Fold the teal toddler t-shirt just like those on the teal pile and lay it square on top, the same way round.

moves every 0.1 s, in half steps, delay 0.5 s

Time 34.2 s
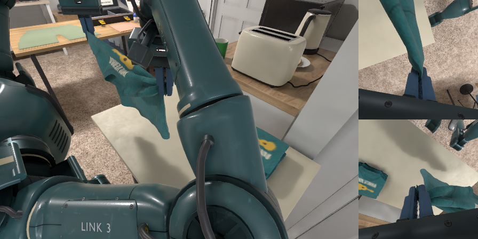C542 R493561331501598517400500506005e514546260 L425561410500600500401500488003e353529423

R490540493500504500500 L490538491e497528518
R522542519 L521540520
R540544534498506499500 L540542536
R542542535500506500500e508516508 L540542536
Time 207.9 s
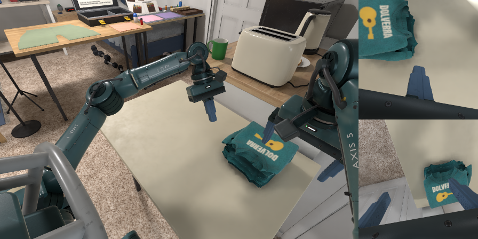C542 R563580307510599510435499576110e545563238 L535606360535583457411515457000e448583360

L518540511479478486500
L510524507486486490500
L503508503
hold
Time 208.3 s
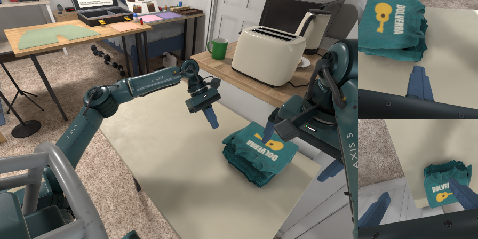C542 R563580307510599510435499576110e545563238 L539615362551570450421515441000e441592366

hold
hold
L503502497
L508504494
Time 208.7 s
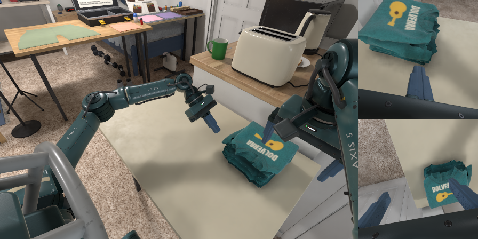C542 R563580307510599510435499576110e545563238 L542621364561561449429514431000e437598369

L508504492
L508504492
L508504492
L508504492
L508504492
L508504494
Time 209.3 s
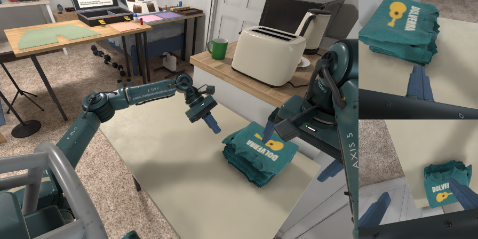C542 R563580307510599509435499576110e545563238 L543621363561561449429514431000e438598368

L508504494
L508502492
L509500490
L508498492
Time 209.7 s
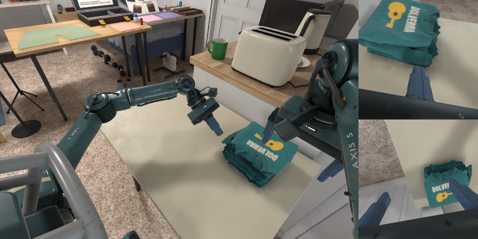C542 R563580307510599509435499576110e545563238 L544622361561561449429514431000e439599368

L508498492
L508500492
L508500492
L508500492
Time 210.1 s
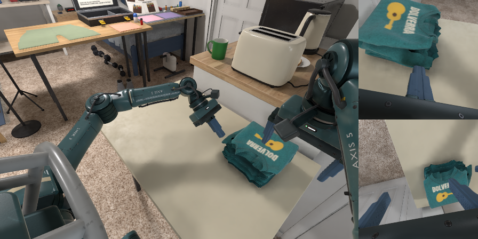C542 R563580307510599509435499576110e545563238 L546623359561561449429514431000e440599368

L508500492
L508500492
L508500492
L508500492
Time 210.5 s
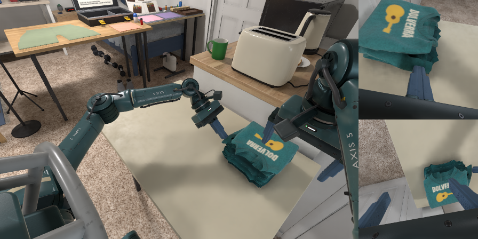C542 R563580307510599509435499576110e545563238 L548622358561561449429514431000e442599367

L508500492
L508500492
L508500492
L509500490
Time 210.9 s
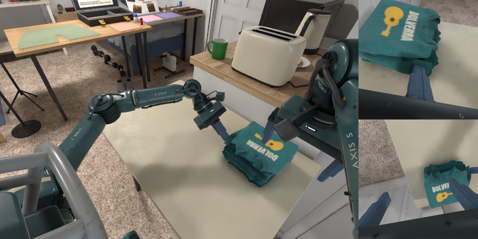C542 R563580307510599509435499576110e545563238 L550622356561561449429514431000e443598367

L507500491
L504500495
hold
hold
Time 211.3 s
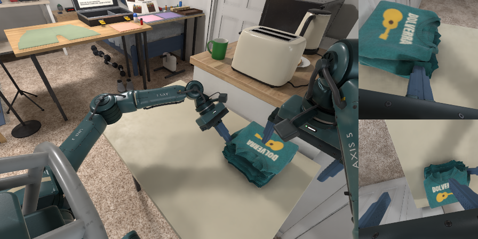C542 R563580307510599509435499576110e545563238 L551622354561561449429514431000e445598366

hold
L498498501499502502500
L495496505
L494494507
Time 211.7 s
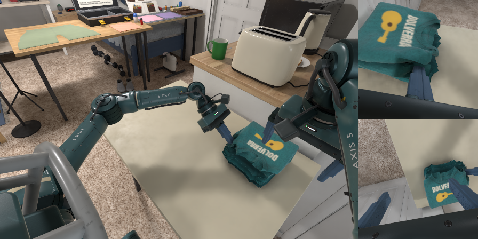C542 R563580307510599509435499576110e545563238 L552622353561561449429514431000e445598366

L494494507
L494492507
L492492506
L484486512e487486501
L479480517
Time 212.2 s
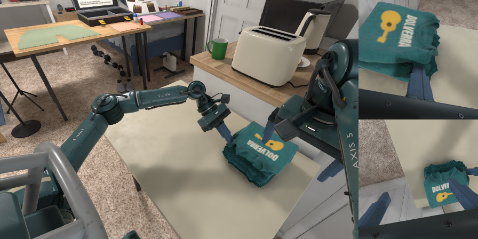C542 R563580307510599509435499576110e545563238 L552622353560561448428513432000e445598366

L475476522
L473476522
L473476522
L474476518502502501540
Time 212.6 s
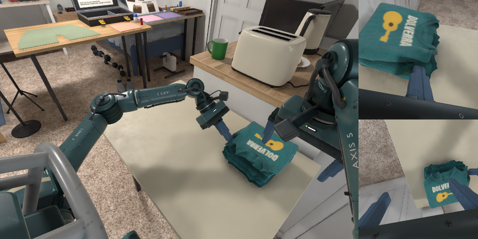C542 R563580307510599509435499576110e545563238 L550620355560561448428513432000e444596366

L475476510507508504540
L476476497514514508540
L477476492518518509540
L477476492518520511540
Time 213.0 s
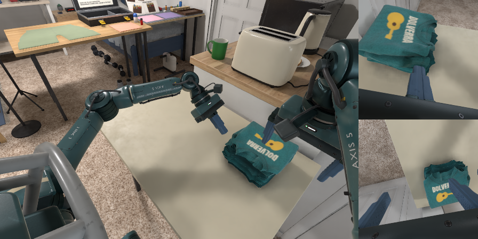C542 R563580307510599509435499576110e545563238 L545615359560561449428513432000e440595367

L477476494518520511540
L477476494520518512532
L477474494520518512500
L477476494518518511500
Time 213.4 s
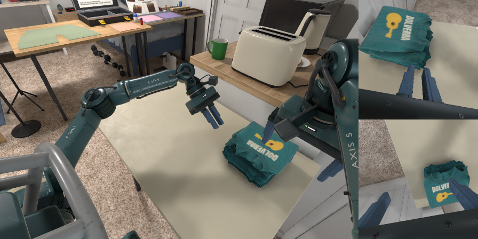C542 R563580307510599509435499576110e545563238 L539610361554567449423515438024e440590366

L479476494518518511500
L476476495518518511500
L477474494518520511500
L479476494518520509540
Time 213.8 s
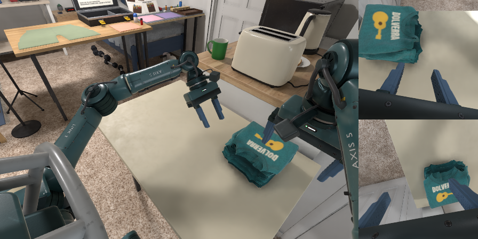C542 R563580307510599509435499576110e545563238 L534605359541578453414517452060e444584362

L483480495519522505500
L489482495518526503500
L491484495516528500500
L491486495517530499500
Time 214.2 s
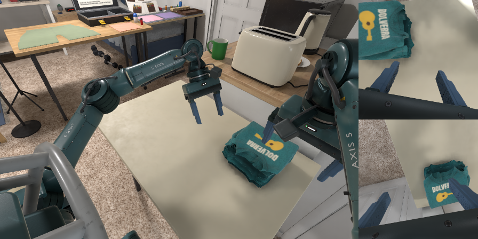C542 R563580307510599509435499576110e545563238 L529599358529586459407515466070e447579358

L490486497517528499500
L493486496516528500500
L493484496516528500500
L490484497517528499500
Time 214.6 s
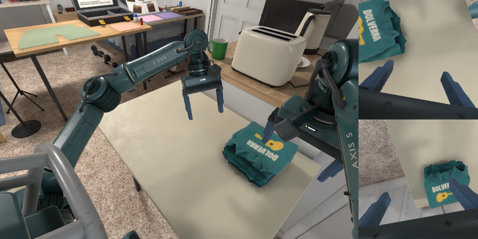C542 R563580307510599509435499576110e545563238 L526595357519592467402515485098e450575354

L490484497517528499500
L492484498516528500500
L493484496516528500500e499480487
L492484498515530500500e495482488
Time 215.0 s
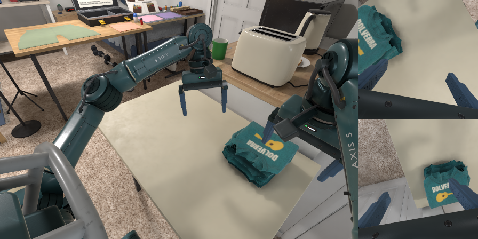C542 R563580307510599509435499576110e545563238 L524592356514596475402516508110e452572352

L492484498515530498500
L492486498517528499500
L493484496517528499500
L493482496517528499500e491482487
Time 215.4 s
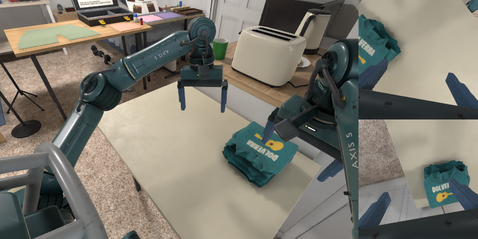C542 R563580307510599509435499576110e545563238 L523589356510598484406514530110e452569349

L494484498516528500500e488478484
L492484498516528500500e487480488
L493484496517528499500
L494484498515526498500
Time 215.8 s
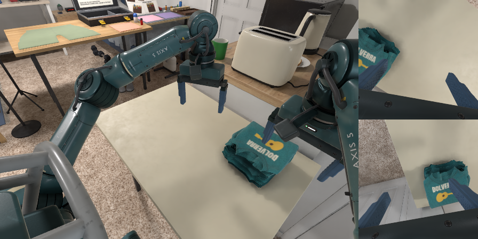C542 R563580307510599510435499576110e546563237 L521585355509599494415511551110e450566348

L498490499510516501500
L498496499504506501500
hold
L500500500
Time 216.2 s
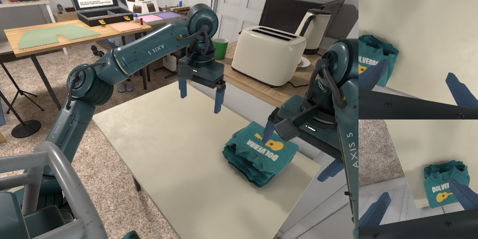C542 R563580307510599510435499576110e546563238 L519582355509599505428503569110e447562346

hold
hold
hold
hold
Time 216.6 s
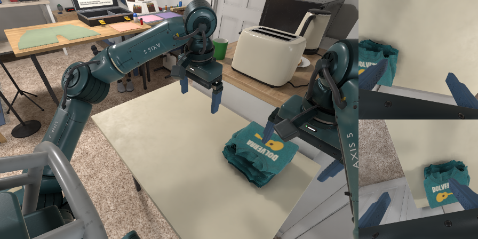C542 R563580307510599509435499576110e546563238 L519580355510599510435499576110e447561345

hold
hold
hold
hold
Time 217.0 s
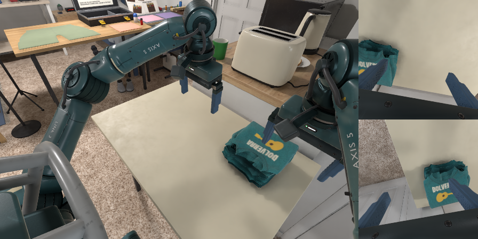C542 R563580307510599509435499576110e546563238 L519580355510599510435499576110e447561345

hold
hold
hold
hold
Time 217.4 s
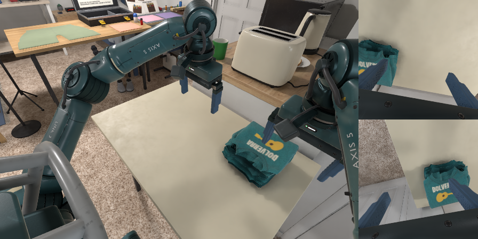C542 R563580307510599509435499576110e546563238 L519580355510599510435499576110e447561345

done
